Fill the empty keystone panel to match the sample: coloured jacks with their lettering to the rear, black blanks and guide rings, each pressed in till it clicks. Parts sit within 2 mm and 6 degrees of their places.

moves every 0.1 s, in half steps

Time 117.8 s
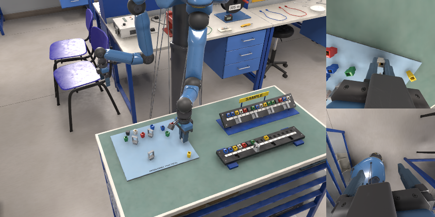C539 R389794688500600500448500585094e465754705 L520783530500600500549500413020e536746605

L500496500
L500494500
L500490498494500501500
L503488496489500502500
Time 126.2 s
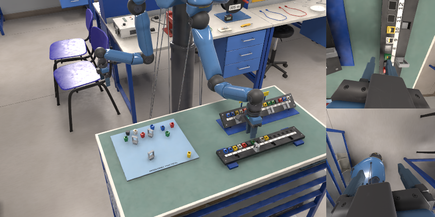C539 R389794688500600500448500585094e465754705 L602771525504600492521491403032e566739597

L373500504492534497500
L373500504494532497500
L373502506496532499500
L371502506498534500500
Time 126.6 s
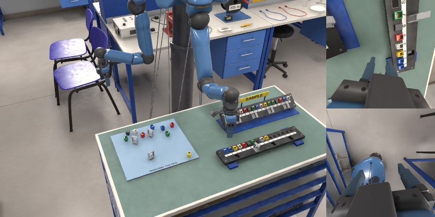C539 R389794688500600500448500585094e465754705 L574771526504599486496486401032e553746605

L371502506498534500500
L371502506500534502500
L373502506500532502500
L373498504500532500500
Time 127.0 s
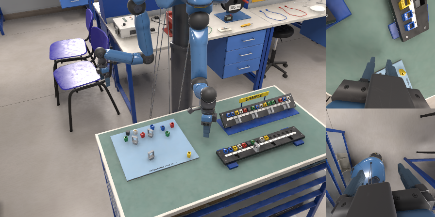C539 R389794688500600500448500585094e465754705 L546771527501599484471485405032e544748608

L371498506500534500500
L371496506500534502500
L371496506502532502500
L371494506502532500500
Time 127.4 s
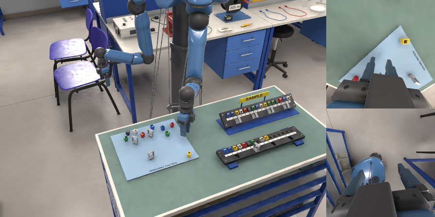C539 R389794688500600500448500585094e465754705 L521771529497599485451485414032e536747608

L373494506500534500500
L373494506502534500500
L373492506504532501500
L373494508504532499500
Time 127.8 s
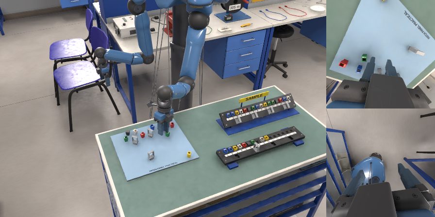C539 R389794688500600500448500585094e465754705 L489769530494599488429488431032e525743603

L373496508507534497500
L375496509509534495500
L375500509509532493500
L379504507509530493500
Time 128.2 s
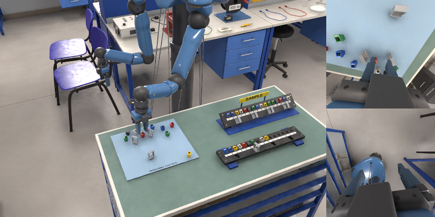C539 R389794688500600500448500585094e465754705 L465769532496600494415493448032e509734597

L399508507507528495500
L424514505505522497500
L451524504504514499500
L471526501502508500500
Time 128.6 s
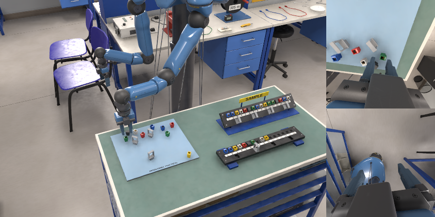C539 R389794688500600500448500585094e465754705 L444773534500600500406500465032e497724592

L488518500
hold
hold
hold
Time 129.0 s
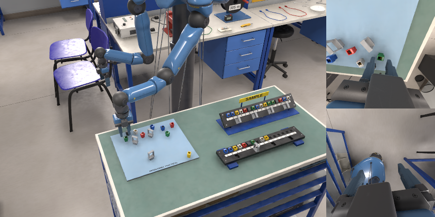C539 R389794688500600500448500585094e465754705 L442775534500600500406500466032e497723592

hold
hold
L500498498
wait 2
L502502500
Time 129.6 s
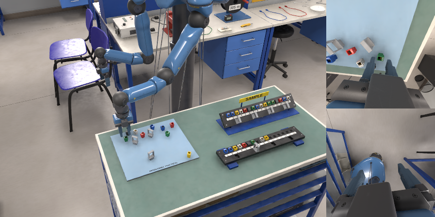C539 R389794688500600500448500585094e465754705 L442775534500600500406500466032e497723592

L502514500
L502528500500500498500
L500530500
L500524500
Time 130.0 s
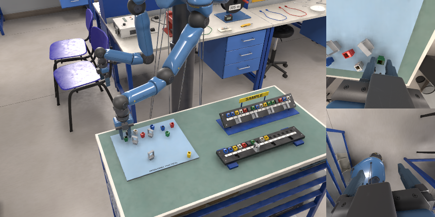C539 R389794688500600500448500585094e465754705 L442780533501600501406501466032e496722592

L500516500
L500510500498500500468
L500504500
hold
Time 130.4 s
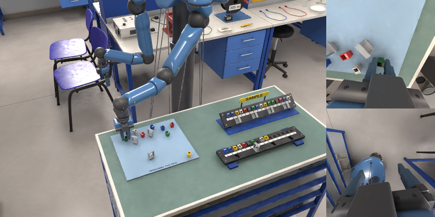C539 R389794688500600500448500585094e465754705 L442783534501600500406501466020e496723592

hold
hold
L500496500
L500492500
L500478500
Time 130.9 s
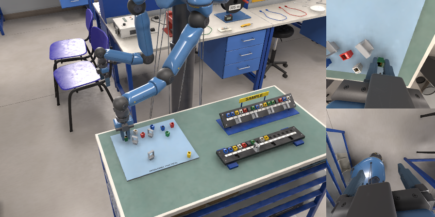C539 R389794687500600500448500585094e465754705 L442782533501600500406501466020e497723592

L500464500
L502454500
L504450499
L513454496500504502500
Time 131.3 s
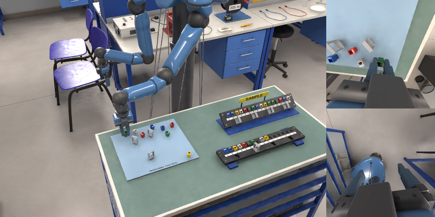C539 R389794688500600500448500585094e465754705 L443773533501600499406500466020e497723592

L528460493500508502500
L557472488497512504500
L582482482493518505500
L605494478491524503500
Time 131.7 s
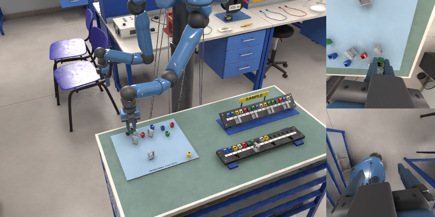C539 R389794687500600500448500585094e465754705 L454766531497600497403496475020e504729593

L620500478489528502500
L623506479490528500500
L625510483492528499500
L624512485492528497500
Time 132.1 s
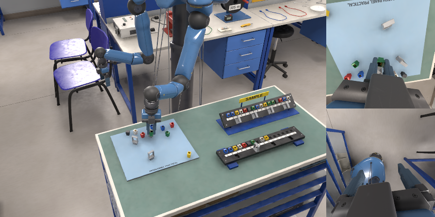C539 R389794688500600500448500585094e465754705 L481767526495599490400494497020e519738597

L626514487493528495500
L626514489495528493500
L627514492497528491500
L627512494497528491500
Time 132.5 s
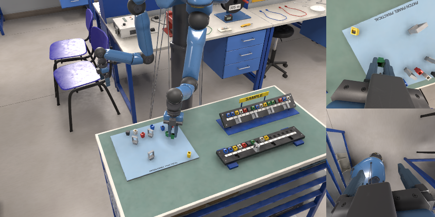C539 R389794688500600500448500585094e465754705 L505769524496599487401498516020e532744601

L627510496497528491500
L626510498500530490500
L626508498500530490500
L628504500499528492500
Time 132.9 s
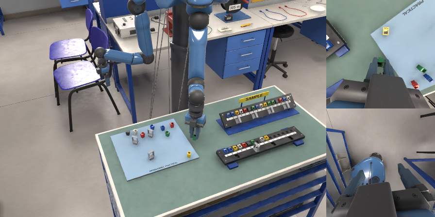C539 R389794688500600500448500585094e465754705 L537772523499599487409505540020e541746604

L628502502501528492500
L628500502502528490500
L627496504502528490500
L627494506503528492500
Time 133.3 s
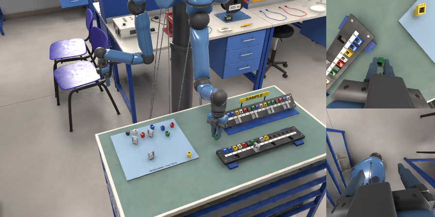C539 R389794688500600500448500585094e465754705 L565772524502599488420509559020e551745603

L625494506503528492500
L627492506503528492500
L627492508505528495500
L626492510507528497500
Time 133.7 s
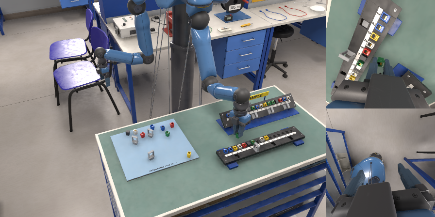C539 R389794688500600500448500585094e465754705 L593771525503599490434510575020e562742600

L624492509509528497500
L624492509509528497500
L622492511508528499500
L603496512508524501500
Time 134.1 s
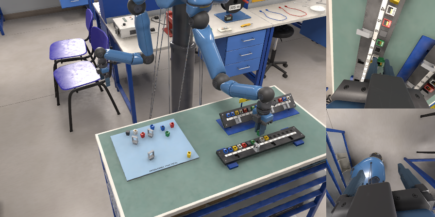C539 R389794687500600500448500585094e465754705 L620769528502600496452504588020e576733594

L581498510506520503500
L554504505504514501500
L530510503502508500500
L512518500
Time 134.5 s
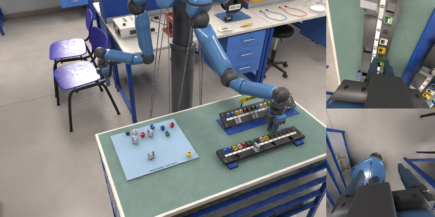C539 R389793688500600500448500585094e465754705 L633771529500600500462500593020e584727591

L502522500
L500514500
L500506500
hold
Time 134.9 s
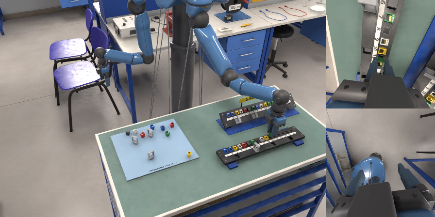C539 R389794688500600500448500585094e465754705 L633774529500600499462501593020e584727592

hold
hold
L498504500
L498508500
L500510498
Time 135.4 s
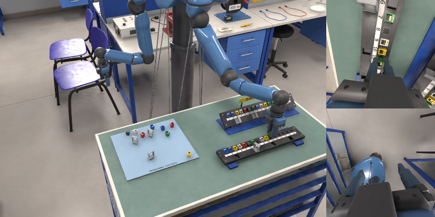C539 R389794688500600500448500585094e465754705 L633775529500600499462500593020e584727592

L500510498
L500510500
L500512502
L500512500
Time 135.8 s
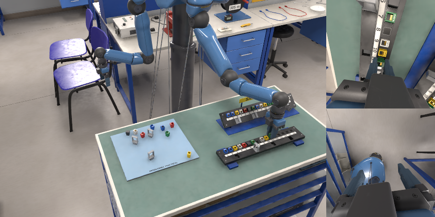C539 R389794688500600500448500585094e465754705 L633777529500600499462501593020e584728592

L500512500
L500512500
L500512500
L500510500
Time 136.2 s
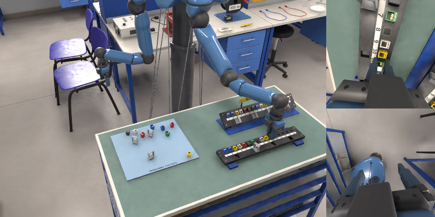C539 R389794688500600500448500585094e465754705 L633779529500600499462501593020e584728592

L500516500
L500520500502500500500
L500524500
L500530500
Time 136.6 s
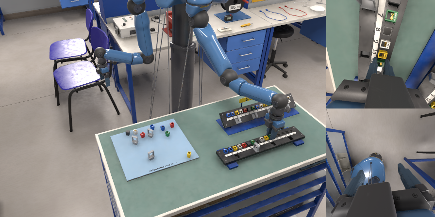C539 R389794688500600500448500585094e465754705 L633780529500600499462501593020e584727592

L500532500
L500504498
hold
hold
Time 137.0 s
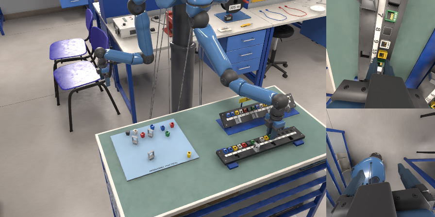C539 R389794688500600500448500585094e465754705 L633780529500600500462500593020e584728592

hold
hold
hold
L500500500
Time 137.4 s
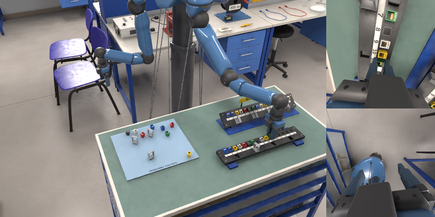C539 R389794688500600500448500585094e465754705 L633780529500600500462500593020e584727592

L500496500
hold
hold
hold
L500496498500500500510
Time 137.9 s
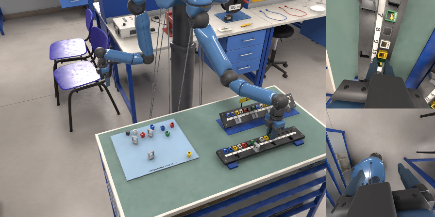C539 R389793688500600500448500585094e465754705 L633780529500600500462500593020e584728592

L500496498500500500507
hold
hold
hold
hold
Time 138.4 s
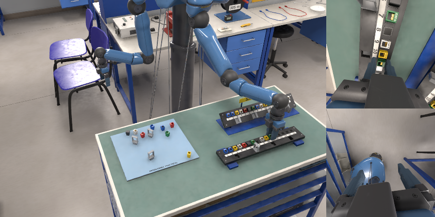C539 R389793688500600500448500585094e465754705 L633779529500600500462500593027e584727592

L500490502
L500474502
L492466501500498500500
L480470499498496498500
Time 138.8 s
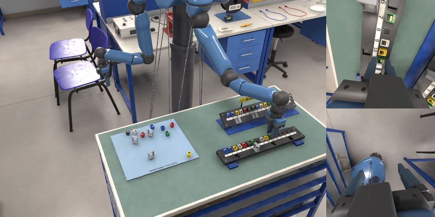C539 R389794688500600500448500585094e465754705 L633774529500600500462500592027e584727592

L456478494496494497500
L428486492496490497500
L404492489494484497500
L386496488492482497500
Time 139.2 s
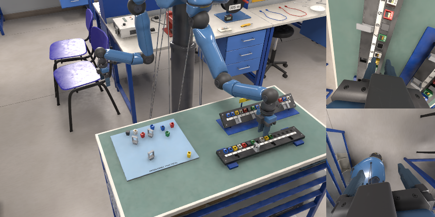C539 R389793688500600500448500585094e465754705 L621771528502600497456504590027e575734594

L378500491490482498500
L375502494490480500500
L374504498489480502500
L374504500491480505500
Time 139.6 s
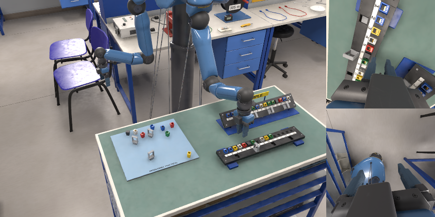C539 R389794688500600500448500585094e465754705 L591771526505599489442512581027e560743601

L374504500493480505500
L374504502495480505500
L373504504497482508500
L375504507496482510500
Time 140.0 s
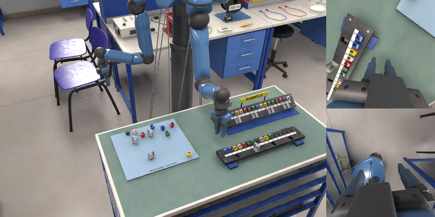C539 R389794688500600500448500585094e465754705 L567772527504599485431513572027e550747607

L374502511498480510500
L374500511500480510500
L372500512501482508500
L372498512501482508500
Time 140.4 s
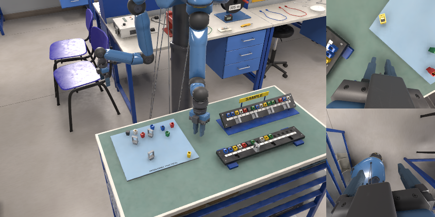C539 R389794688500600500448500585094e465754705 L535772529500599484420509559027e541749610

L374496514500482510500
L374494514502480511500
L373494516503480509500
L373494516503482509500
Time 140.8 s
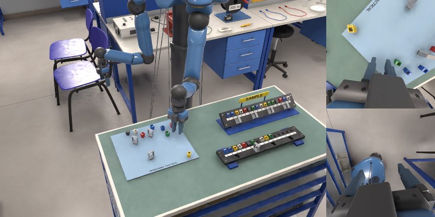C539 R389794688500600500448500585094e465754705 L511771532497599485412504548027e533748610

L375494519505482509500
L375494519505480507500
L375496521505480505500
L374498523507482505500
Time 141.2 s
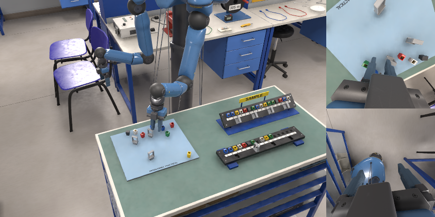C539 R389794688500600500448500585094e465754705 L484770537494599487406499535027e522744607

L376502523510482502500
L378504525513480498500
L388508523511482496500
L409516519511486496500
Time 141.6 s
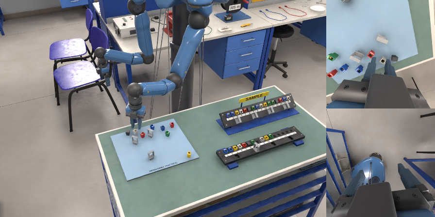C539 R389794688500600500448500585094e465754705 L454771543497600495402498519027e507737602

L434518515509490495500
L460518509507494497500
L481512505504496499500
L492504501
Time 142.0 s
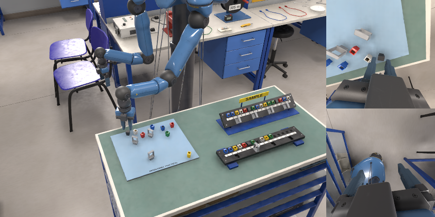C539 R389794688500600500448500585094e465754705 L444775545500600500401500513027e500731600

L498500500500500500500
L500500500
hold
L502508500
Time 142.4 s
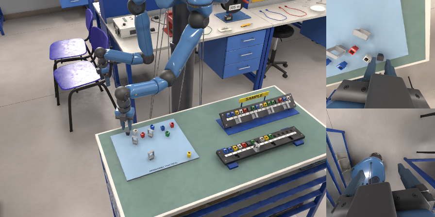C539 R389794688500600500448500585094e465754705 L444775545500600500401500513027e500731600

L502520500
L502528500
L500526500
L500520500
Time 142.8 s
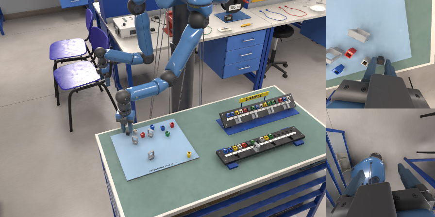C539 R389794688500600500448500585094e465754705 L444781545500600500401500513027e500732601

L500514500
L502508502500498500473
hold
L500498500
